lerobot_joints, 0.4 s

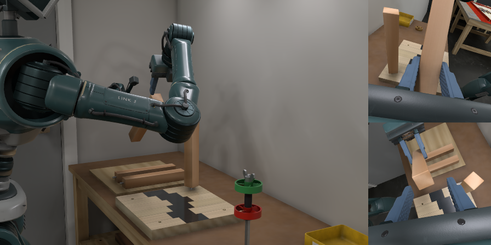R joints 71 18 -46 98 -95 90 -10, 458 34 352, 5 63 -77, 99 -14 -4, 58. L joints 23 48 -18 102 -61 72 -64, 440 162 241, 6 -96 -29, -100 -7 3, 34. Torso joints 439. Base. Camera -153 -1319 549, 44 88 -20, 89 -45 0
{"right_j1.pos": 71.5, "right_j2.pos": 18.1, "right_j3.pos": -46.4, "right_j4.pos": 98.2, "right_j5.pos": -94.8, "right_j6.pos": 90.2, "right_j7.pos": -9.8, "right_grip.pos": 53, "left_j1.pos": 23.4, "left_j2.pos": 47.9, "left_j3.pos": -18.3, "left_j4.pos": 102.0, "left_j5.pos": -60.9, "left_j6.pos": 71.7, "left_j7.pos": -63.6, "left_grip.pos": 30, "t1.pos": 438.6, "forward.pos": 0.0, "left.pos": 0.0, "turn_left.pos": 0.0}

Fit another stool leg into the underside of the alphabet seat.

{"right_j1.pos": 68.1, "right_j2.pos": 19.6, "right_j3.pos": -43.8, "right_j4.pos": 100.8, "right_j5.pos": -91.4, "right_j6.pos": 87.8, "right_j7.pos": -18.2, "right_grip.pos": 53, "left_j1.pos": 25.0, "left_j2.pos": 46.2, "left_j3.pos": -19.1, "left_j4.pos": 100.5, "left_j5.pos": -60.1, "left_j6.pos": 74.0, "left_j7.pos": -65.8, "left_grip.pos": 0, "t1.pos": 438.7, "forward.pos": -0.1, "left.pos": 0.0, "turn_left.pos": 0.0}
